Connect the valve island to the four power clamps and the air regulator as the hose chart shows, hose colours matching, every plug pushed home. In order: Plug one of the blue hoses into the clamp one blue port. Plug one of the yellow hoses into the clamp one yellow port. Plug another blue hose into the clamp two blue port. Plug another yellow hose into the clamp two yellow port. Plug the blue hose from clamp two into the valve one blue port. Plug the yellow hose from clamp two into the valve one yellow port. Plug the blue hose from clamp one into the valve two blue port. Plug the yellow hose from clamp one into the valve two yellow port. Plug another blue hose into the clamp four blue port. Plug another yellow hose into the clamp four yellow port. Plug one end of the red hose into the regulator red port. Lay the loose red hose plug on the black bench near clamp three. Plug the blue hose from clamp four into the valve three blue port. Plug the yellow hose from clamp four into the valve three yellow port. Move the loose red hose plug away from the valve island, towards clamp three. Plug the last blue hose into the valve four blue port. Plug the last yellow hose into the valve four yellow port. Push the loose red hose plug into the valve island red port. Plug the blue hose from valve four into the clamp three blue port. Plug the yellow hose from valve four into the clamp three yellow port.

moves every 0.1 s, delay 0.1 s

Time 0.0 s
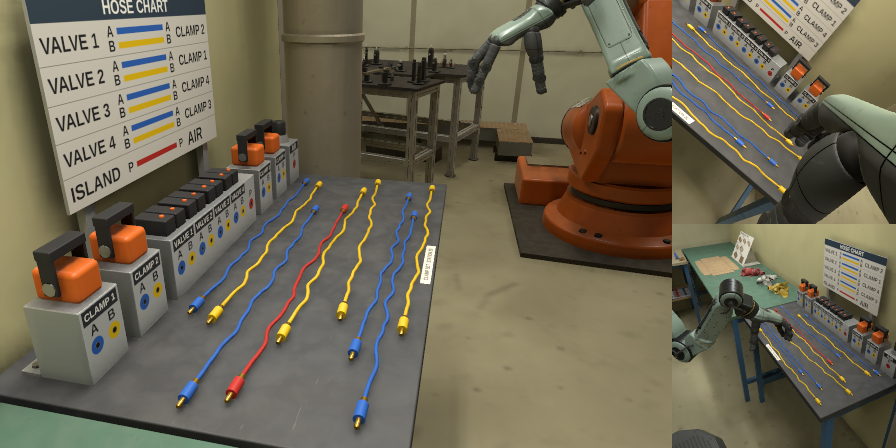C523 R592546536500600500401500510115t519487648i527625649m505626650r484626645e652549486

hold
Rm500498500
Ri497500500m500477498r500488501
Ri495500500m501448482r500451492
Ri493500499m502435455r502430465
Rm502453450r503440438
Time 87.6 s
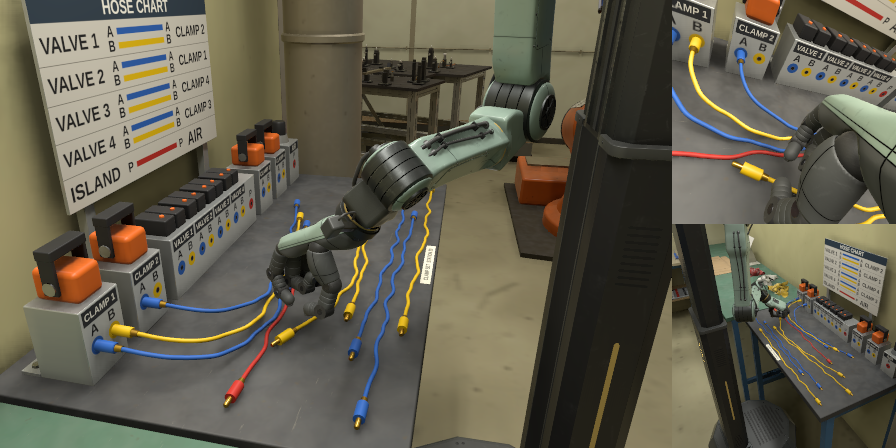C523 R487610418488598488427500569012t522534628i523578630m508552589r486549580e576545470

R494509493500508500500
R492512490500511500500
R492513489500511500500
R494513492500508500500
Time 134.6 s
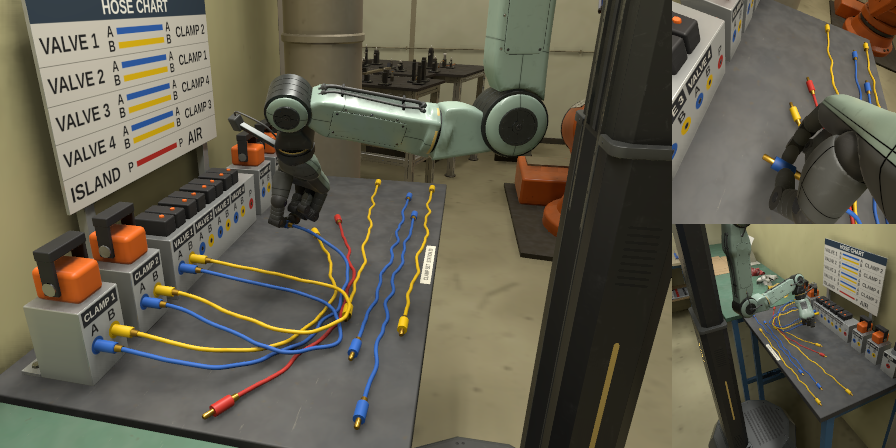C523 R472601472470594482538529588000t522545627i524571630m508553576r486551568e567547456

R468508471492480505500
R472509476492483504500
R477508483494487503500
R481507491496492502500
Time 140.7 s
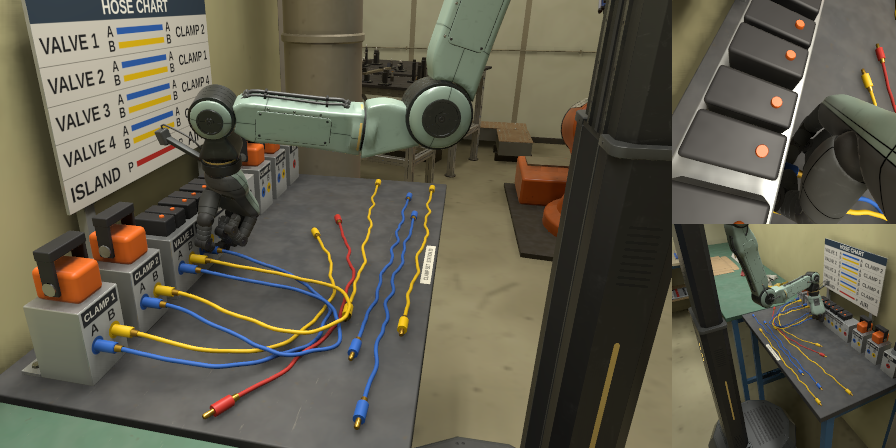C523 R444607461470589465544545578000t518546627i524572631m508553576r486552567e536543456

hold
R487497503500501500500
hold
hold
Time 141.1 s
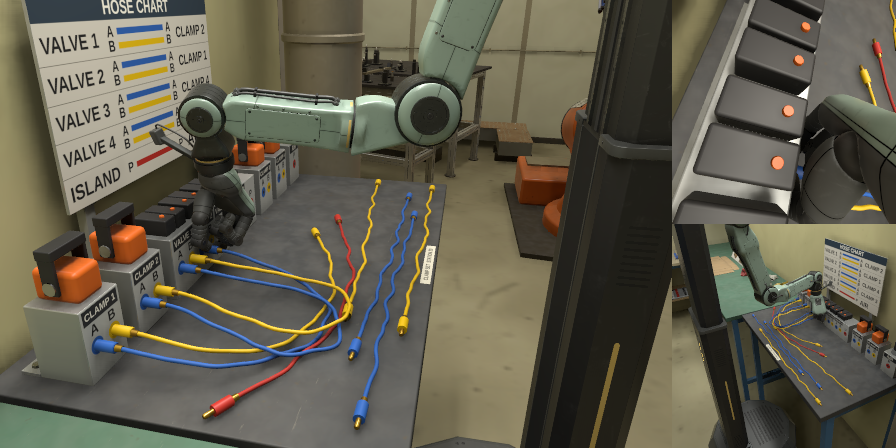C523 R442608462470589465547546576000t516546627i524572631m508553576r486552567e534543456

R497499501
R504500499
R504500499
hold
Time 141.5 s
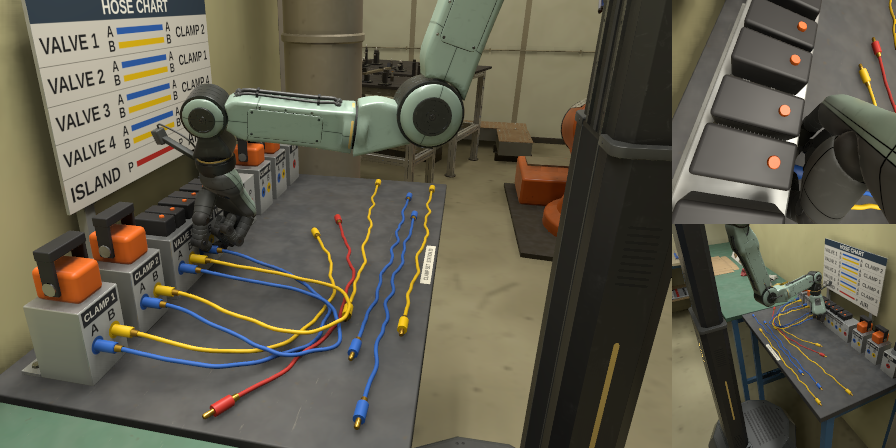C523 R443608462469588465546546576000t518545627i524571631m508553576r486552567e536543456

hold
R502500500
R500500500500500500500
hold
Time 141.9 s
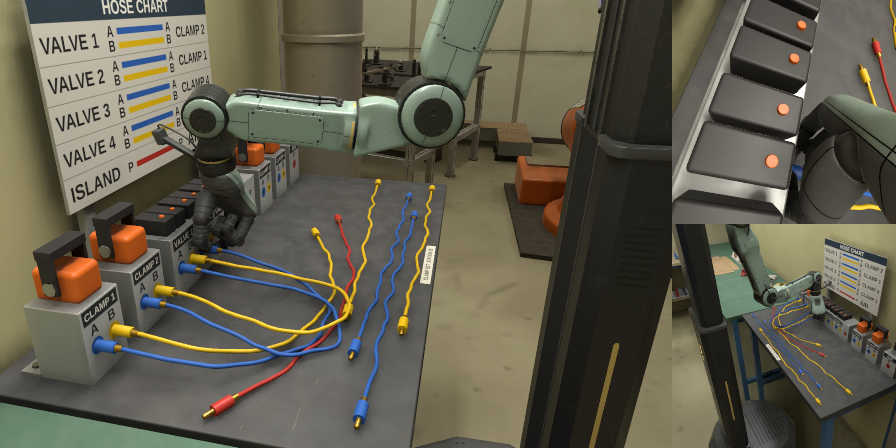C523 R443608462469589465546546576000t518545627i525571631m508553576r486552567e536543456

hold
hold
Rt506518490i504481489
Rt502508496i501492496
Rt501500500i501500500
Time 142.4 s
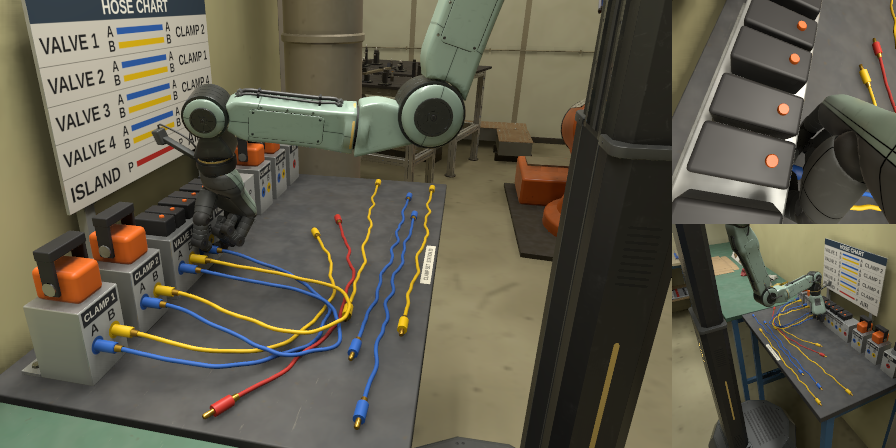C523 R443608462469589465546546576000t518545628i524571631m508553576r486552567e536543456

Rt500499500
Ri500501500
Rt501499500
R500500499t501497500i500502499
Rt501492500i499506499m500499503r500499502
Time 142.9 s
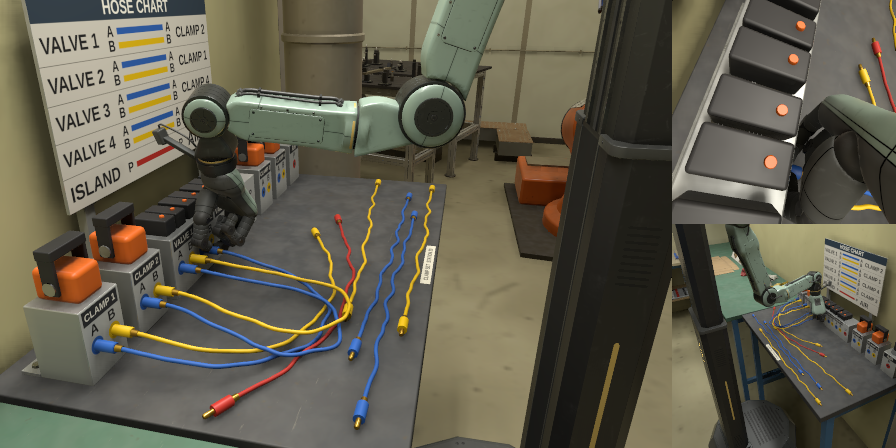C523 R443608462469589465546546576001t518543628i524573631m508553576r486552567e536543456

Rt503491501i499507499m500499507r500497507
Rt503494501m500500507r500497508
R500500500500499500500t504497501i499500500m500500507r500498508
R503500500504490504500t504497501i500498500m500500507r500500506
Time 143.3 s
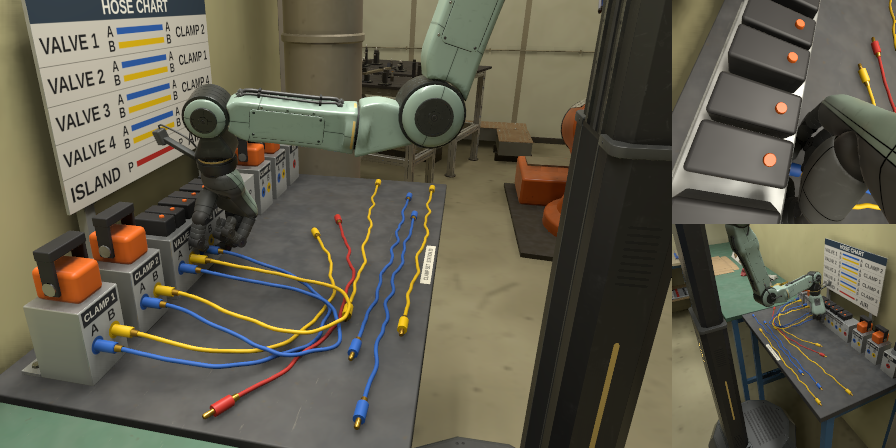C523 R443608462470589465545546576011t520536628i523580630m508553584r486548575e537543456

R507500499508478509500t503498501i500499500m500500506r500500505
R507500499507481508500t500504500i500497500
Rt499505500i500495500
hold
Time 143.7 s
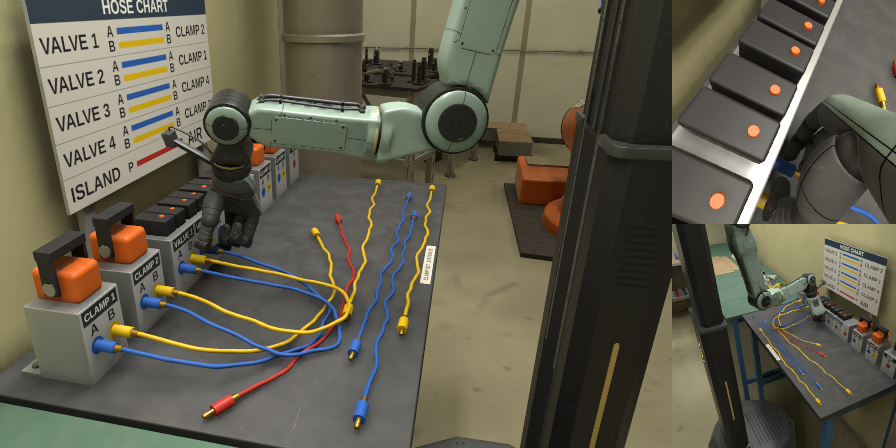C523 R446607461469589465522542588010t523536629i523577630m508553589r486548580e546545455

R499501500t500502500i501495500
Ri500500501
Rt500501500i500501500
Rt500502500
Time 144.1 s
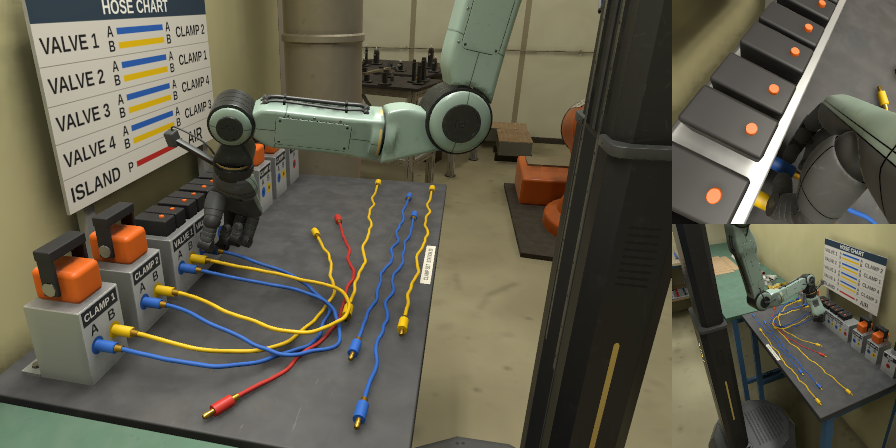C523 R445608461469589465522542588005t522540629i524574631m508553590r486548580e546545455

Rt500503500
Rt500504500
Rt500504500
Rt500503500
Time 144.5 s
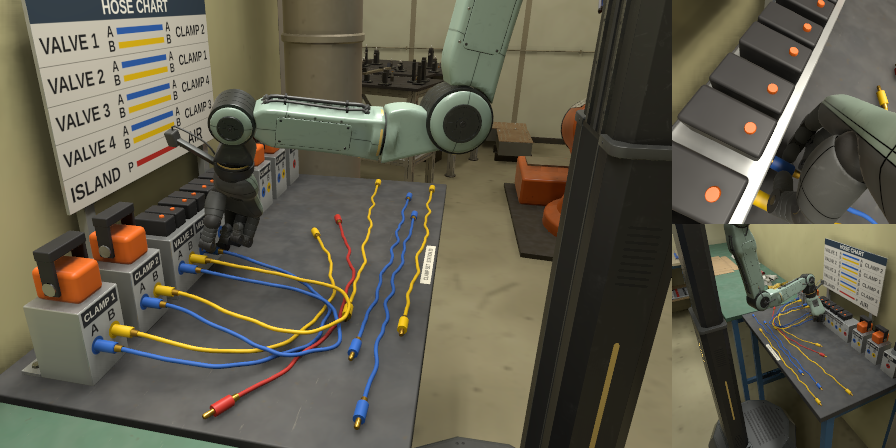C523 R445608461469589465522542588001t522544629i524575631m508553590r486548580e546545455

Rt500503500
Rt501504497i501494497m500500499r500500499
Rt502512492i503485493m500499496r500500496
Rt503519487i504479488
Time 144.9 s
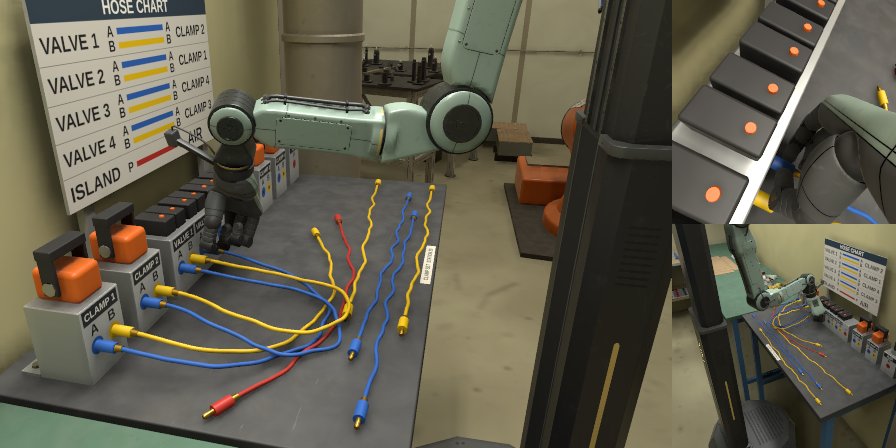C523 R445608461469589465522542588000t523546628i524574630m508553589r486549579e546545455

R500500500t503519488i504480488m500500496r500500496
Rt502520488i503479488m500500496r500500497
Rm500500496r500500497
Rt503520488m500500496r500501497
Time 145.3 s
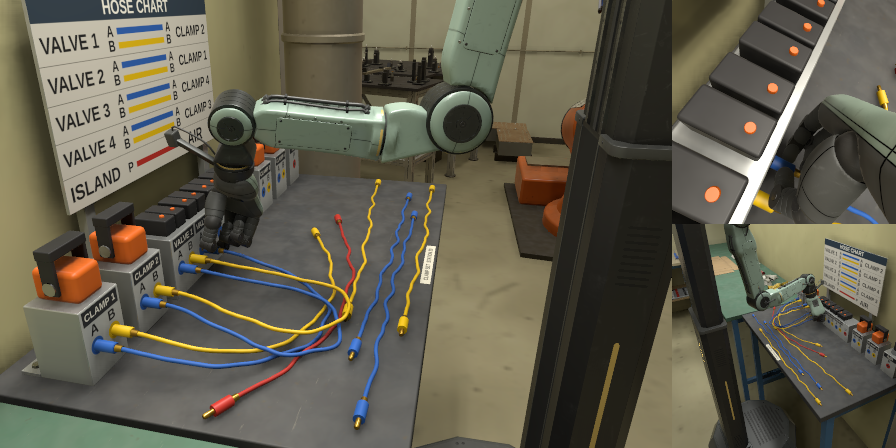C523 R446608461469589466523542588000t523546628i525573630m508552584r486549574e546545455

Rm500500496r500501497
hold
R497500500499503499500i503479487m500500496r500501497
R495499500497507497500
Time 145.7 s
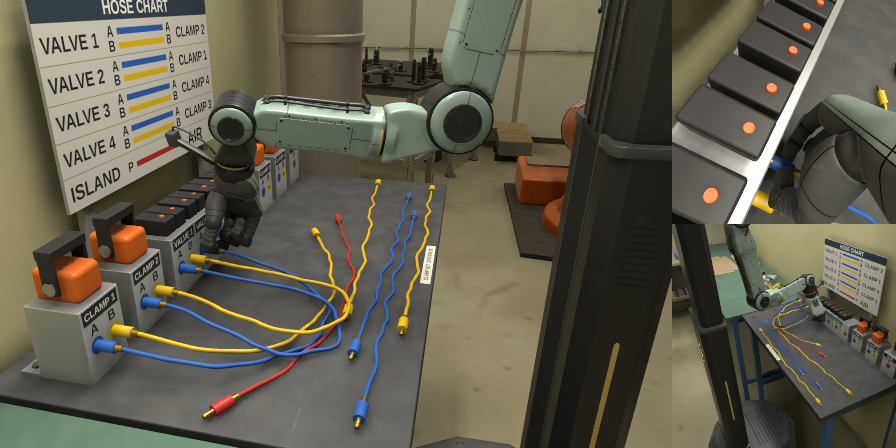C523 R446608461469589466525543587000t523546628i525573630m508552579r486550571e546545455

R494499501497509496500
R492500502497509496500m500502499r500501498
R491499502497509497500
R490499503497509497500
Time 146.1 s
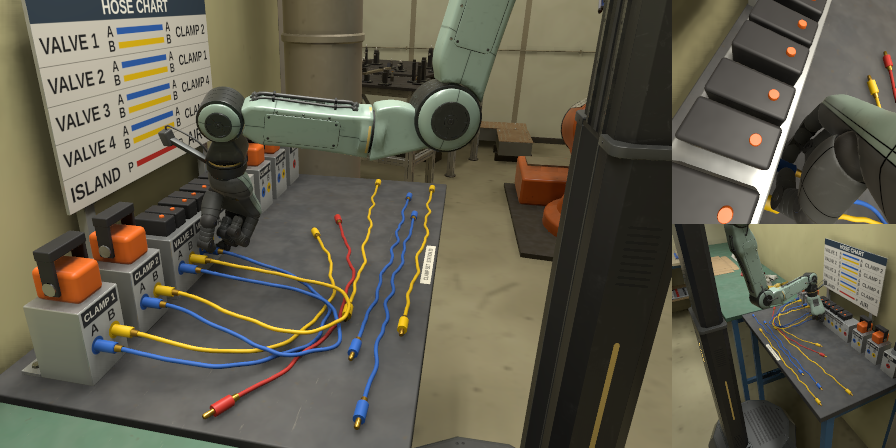C523 R445608461469589465537545582000t520546628i524573631m508553576r486551568e540544455

R488499503497507497500
R487499504498505498500
R488499504
hold
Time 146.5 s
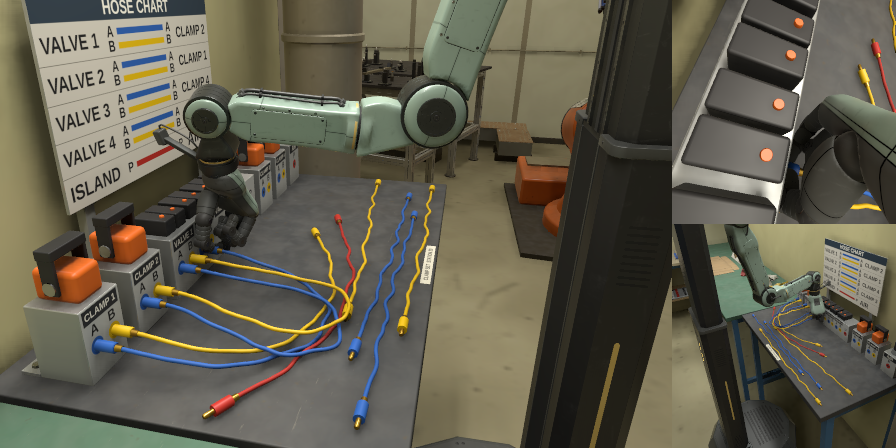C523 R443607461469589466546545576000t517547627i524573631m508554576r486551568e536543456

hold
R498499500
R504500499
R505501499
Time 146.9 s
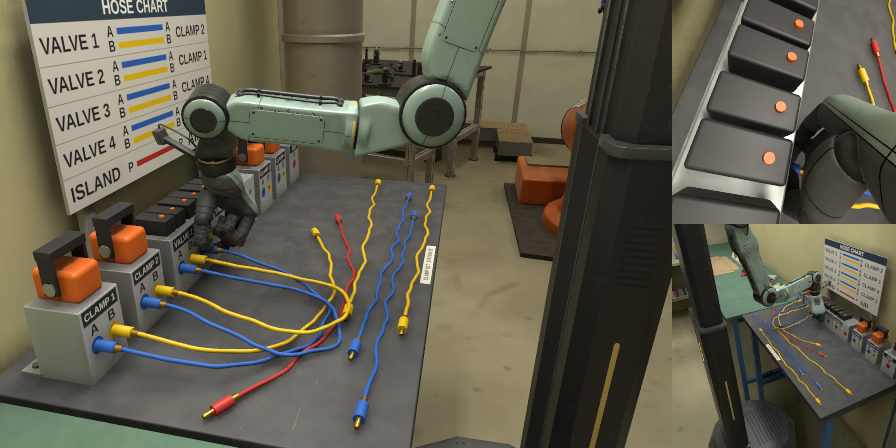C523 R444607461469588466546546576000t518547628i524572631m508554576r486551568e537543456

hold
hold
hold
hold
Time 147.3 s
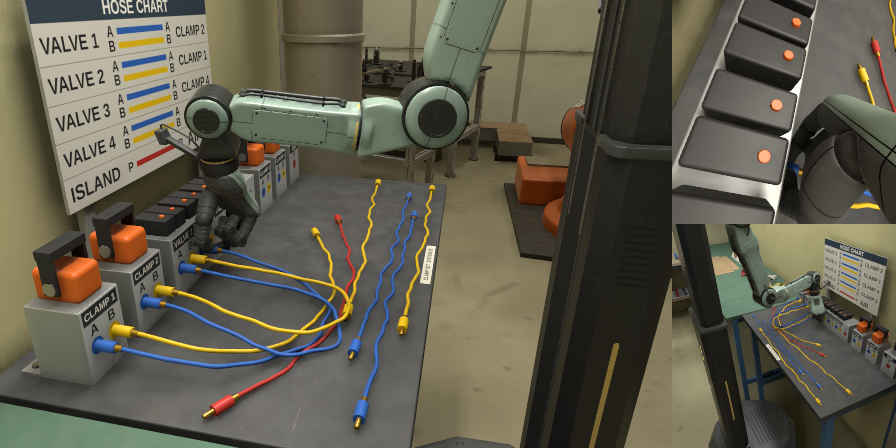C523 R444607461469588465545546576000t519546628i524572631m508554576r486551568e537544456

R500500500500500500500
hold
Rt506520487
hold
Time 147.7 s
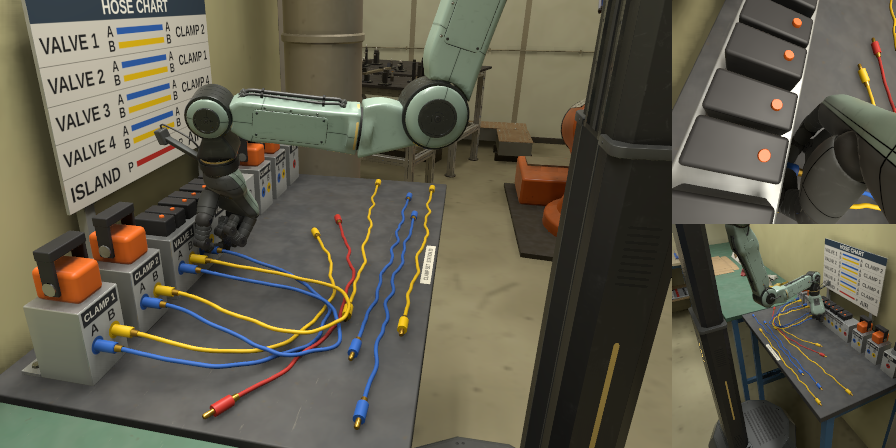C523 R444607461469588465545546577000t519546628i524572631m508554576r486551568e538544456

R500500500500500500500
hold
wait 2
Rt504515492i503485492
Rt501504498i501495498
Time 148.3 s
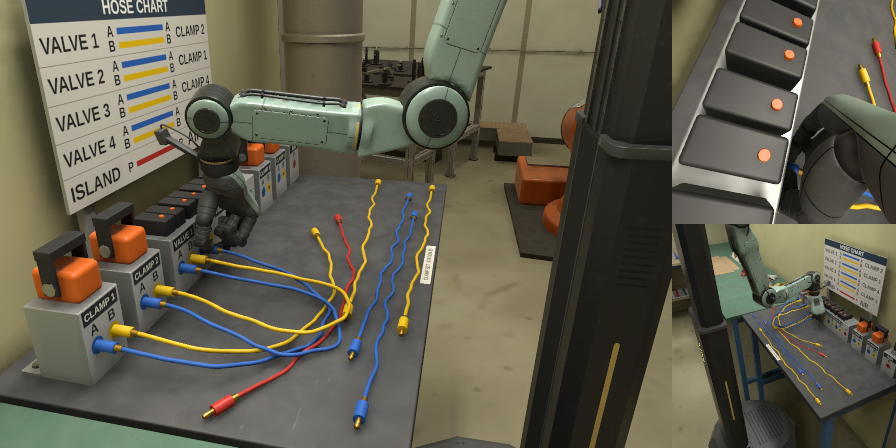C523 R444607461469588465545546577000t519546628i524572631m508554576r486551568e538544456

Rt500499500i500500501
Ri500501500
Rt501499500
Rt501499500i500501499
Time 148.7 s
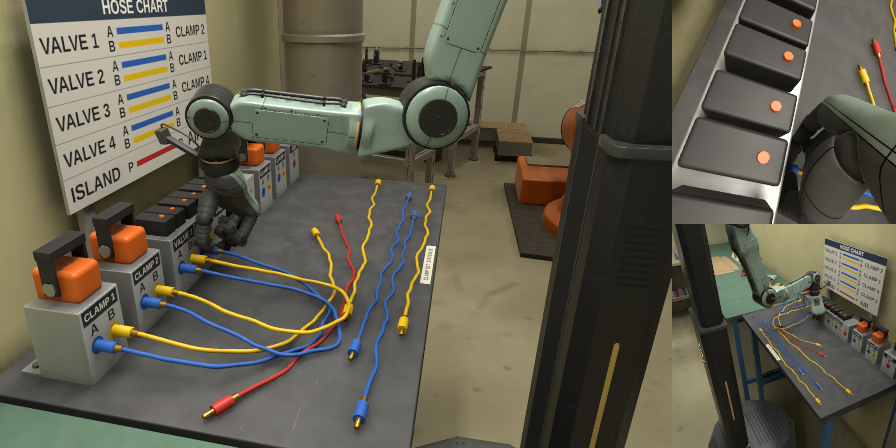C523 R444607461469588465545546577000t518545628i524574631m508554576r486551568e538544456

Rt500496500i499503499
Rt501489501i499506499m500499504r500499504
Rt502491501i499507500m500498508r500499506
Rt503494501i500504500m500498509r500499506
Ri500499500m500500508r500499507
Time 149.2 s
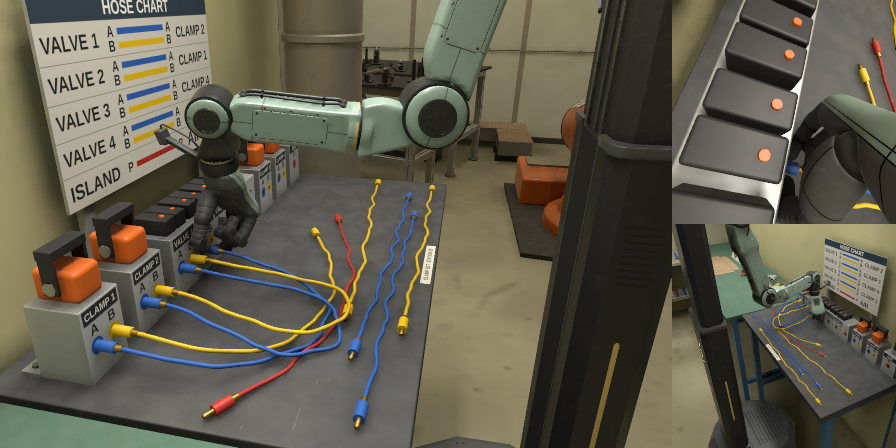C523 R444607461469588465545546577012t520535629i523581630m508552583r486550573e538544456

Ri500497500m500500506r500499506
Rr500499505
Rt501500500
hold
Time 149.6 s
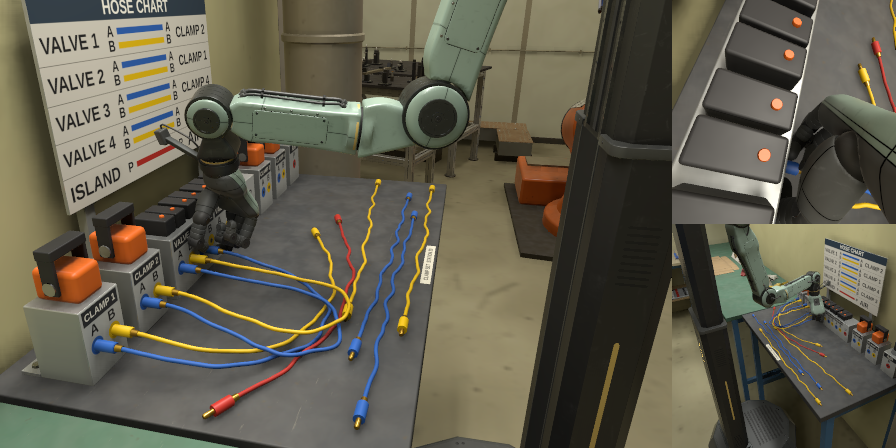C523 R444607461469588465545546577011t522535629i523579630m508552589r486549580e538544456

R501498501
R507491503500501499500
R515485506500502498500t501499500
R524486513503504498500
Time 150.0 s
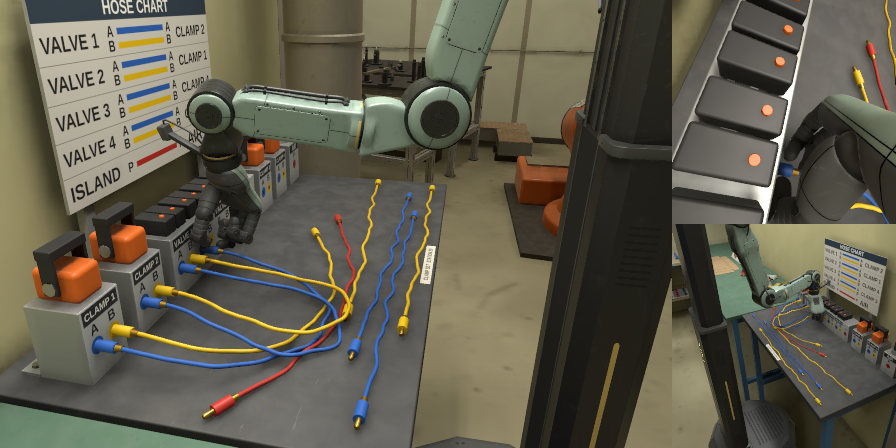C523 R447604463470589466547545576012t522535629i523578630m508552589r486549580e540544456

R532490520507506497500
R539494526510508495500
R542497529512510494500
R544500531512511493500t499500500
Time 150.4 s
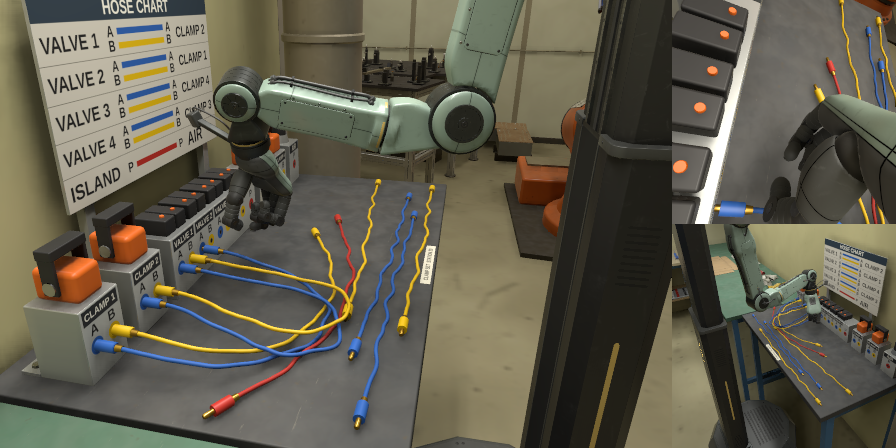C523 R466601476473595484560529575012t523534629i523578630m508552589r486549580e551546456

R545502531513511492500
R544506530513511492500
R542511529512511493500
R537515525510509493500
